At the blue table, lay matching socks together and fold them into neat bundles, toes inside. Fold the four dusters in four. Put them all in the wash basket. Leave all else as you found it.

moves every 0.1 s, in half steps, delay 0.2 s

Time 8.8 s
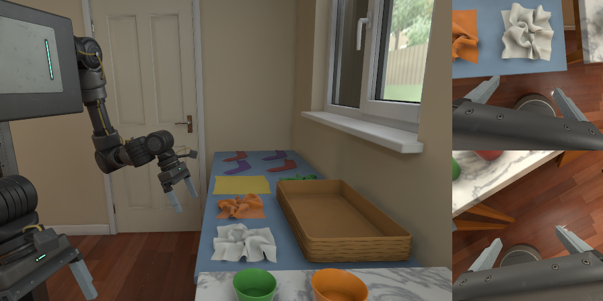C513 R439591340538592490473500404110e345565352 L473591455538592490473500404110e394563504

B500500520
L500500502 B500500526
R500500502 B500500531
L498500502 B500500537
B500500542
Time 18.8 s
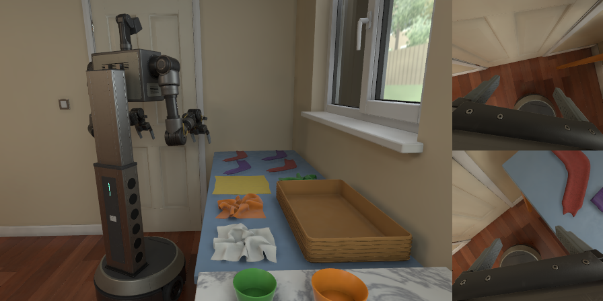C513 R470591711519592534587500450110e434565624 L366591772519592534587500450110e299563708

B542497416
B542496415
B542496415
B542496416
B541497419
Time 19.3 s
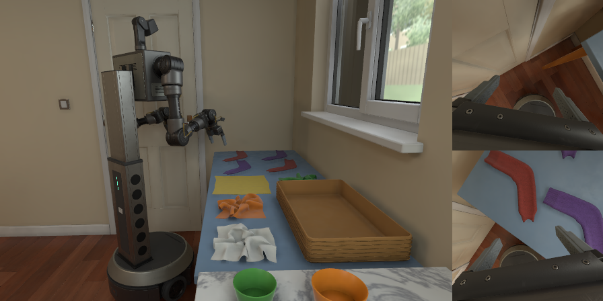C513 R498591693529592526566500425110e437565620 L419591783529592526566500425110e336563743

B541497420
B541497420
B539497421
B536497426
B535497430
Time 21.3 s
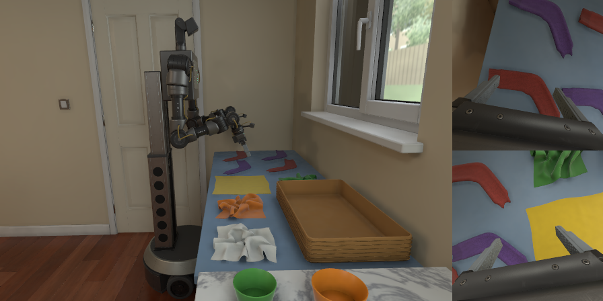C513 R533591627539592501502500400110e440565611 L531591747539592501502500400110e442563770

hold
hold
hold
hold
hold
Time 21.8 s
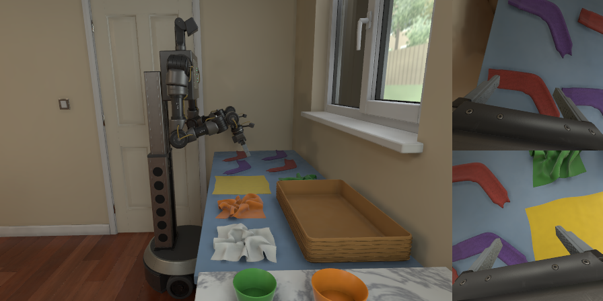C513 R533591626539592501502500400110e439565611 L531591746539592501502500400110e442563770

hold
B500500500
Re496502522
Re494502540
Re495502546
Re497500544
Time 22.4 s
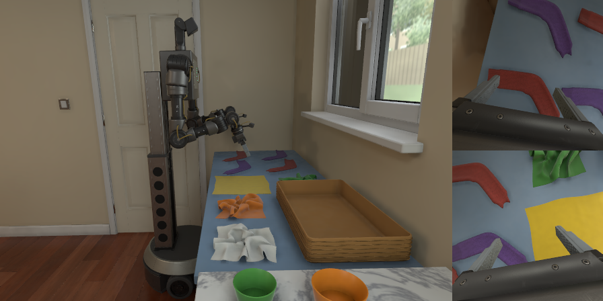C513 R533591626539592501502500400110e439565615 L531591746539592501502500400110e442563770

Re501500542
Re505500543
R504500500500500500460e510500537 L507500495500500500460
R511498505500496500460e513498524 L519498488500500498460
R521498510500494500460e521498512 L535498478500502498460
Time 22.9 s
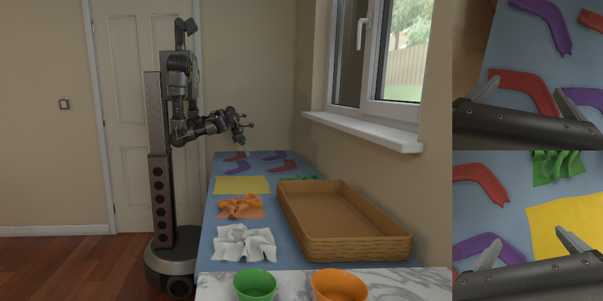C513 R533591626539592501502500400110e439565626 L532591746539592501502500400110e443563770

R529498513500492500460 L552498468500502496460
R534496516500490498463 L563496459498502496466
R538496520500488498500 L569494456498502496500
R540496521500488498500 L570494454499504494500
R542496521500488498500 L572494454501504494500
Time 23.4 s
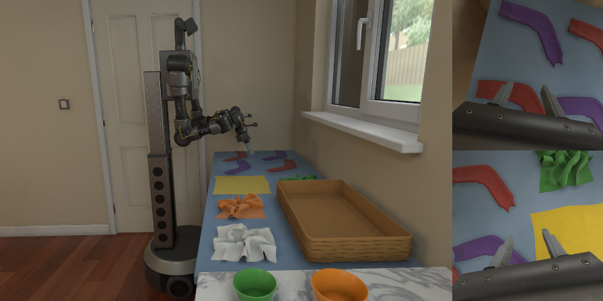C513 R541591630540592504510500400050e446565629 L545591737542591500500500400050e455563764

R542496521500488498500 L574496452501504494500
R542494521500488500500 L574494454499502494500
R540494521500488500500 L572496454499502494500
R538496520500488498500 L572494454499504494500
R538496520500488498500 L572494454501504494500
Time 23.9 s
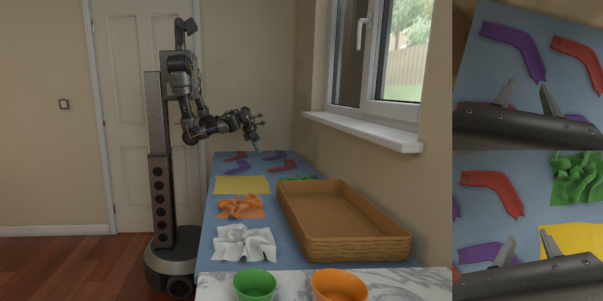C513 R552589635540591509521500402050e457563632 L565590725546589499497500400050e470561752

R540494521500488498500 L572494454499504494500
R542496521502488498500 L572496454499502494500
R542496521502488498500 L572496454499502494500
R540496521500488498500 L574494454501504494500
R540494521500488498500 L574494454501504494500
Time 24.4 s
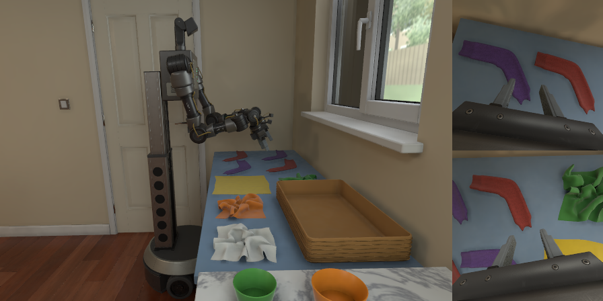C513 R562589641540591514531501405050e467561634 L584589713550586497495500400050e484554739

R540496521500486498500 L574494454499502494500
R540496523500486498500 L572494454499502494500
R536496520500488498500 L567496457499502494500
R532494518500490500500 L559496462501502494500
R527496513500492500500 L548496469500502496500
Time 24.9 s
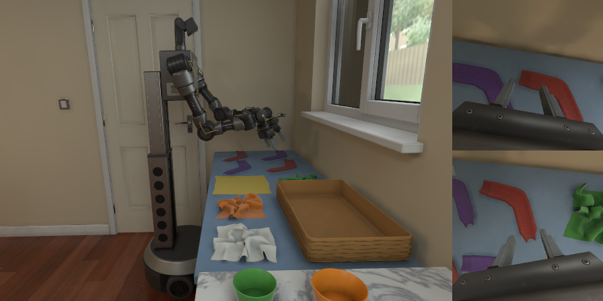C513 R572588646539590518542500409050e477557635 L603587701554584496492500400050e499542728

R519496508 L533496480
R509498505500498498500 L517498490498502498500
hold
L500498500
L500498500500500500500
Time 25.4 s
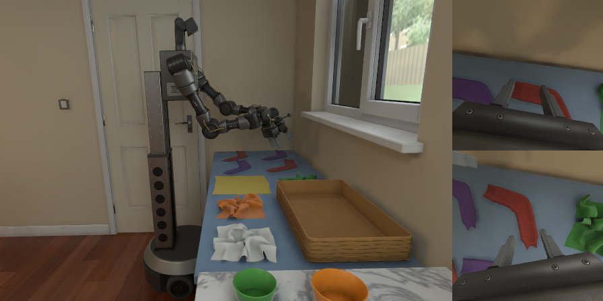C513 R577587648539590520546500411050e482556635 L610587696556582495491500400050e506534724

L500500500
R500504500 L500504500
R500514500e502514500 L500514500e498514498
R500530500e502530500 L500530500e500532498
R500544500e500544500 L500544500e500544498
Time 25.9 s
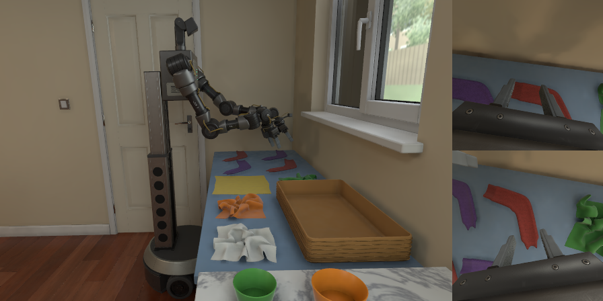C513 R577589648539590520546500411050e482556635 L610589696556582495490500400050e507535724

R500554500e498546496 L500554502e500544500
R500552500e498544496 L500552500e500542500
R500544500e500542500 L500546500e500542500
R500542500e500544500 L500542500e500542500
R500540500e500542500 L498540500e500544500
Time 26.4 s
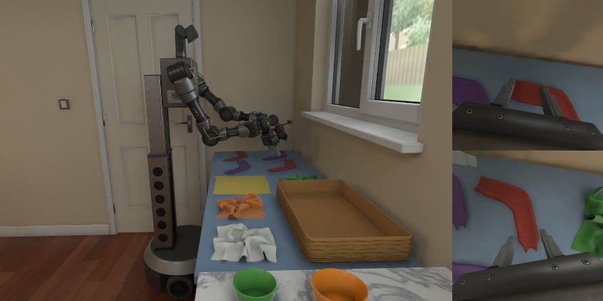C513 R577602648539590520546500411050e482568634 L610602696556582495491500400050e507546723

R500540500e500542500 L500540500e500542500
R500536500e502542504 L500538500e500542500
R500526500e503536508 L500526500e500540500
Le498524500
hold
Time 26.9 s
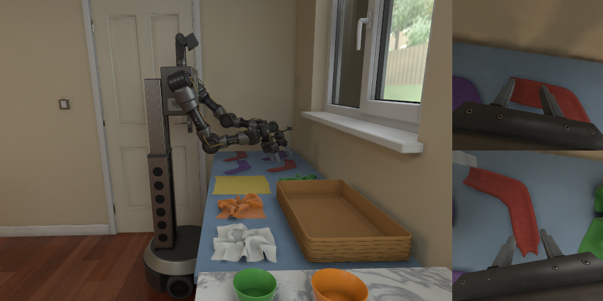C513 R577611648539590520546500411050e482579635 L610611696556583495491500400050e506557723

hold
R498502500
hold
R500504500 L500504500
R500514502 L500512500
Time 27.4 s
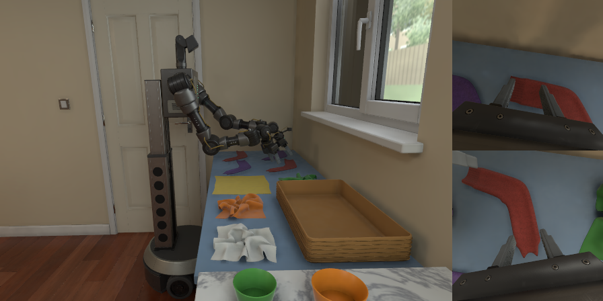C513 R577611648539590520546500411050e482579635 L610610696556582495491500400050e506558723

R500526504 L500524500
R501538506 L500538500
R501542506 L500542500
R501534506 L498534500
R499522506 L498522500
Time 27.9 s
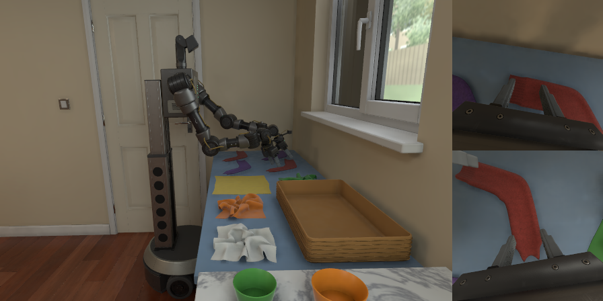C513 R577618650539590520546500411050e481580631 L610618696556582495491500400050e508556723

R500510502500500500500 L500510500
hold
hold
hold
hold
hold
